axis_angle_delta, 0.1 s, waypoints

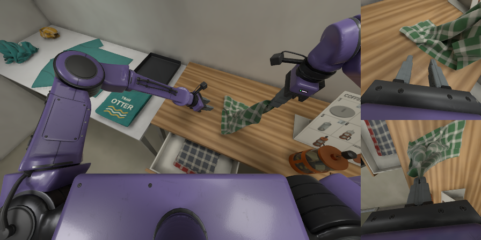R 367 -336 1177, 0 -1 -100, 90 -43 0, 2. L 498 -156 974, 22 -75 -62, -96 -28 0, 38. Base. Head 0 62. Camera 114 0 1521, 47 0 -88, 0 -100 0

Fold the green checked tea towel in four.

right position: 0.0 0.0 -0.1; rotation: 0.48 0.05 0.88 0.8; gripper: 0.1
left position: 0.0 0.0 0.0; rotation: 0.69 -0.70 -0.20 0.7
base: 0.0 0.0 0.0
head: 0.0 -0.3
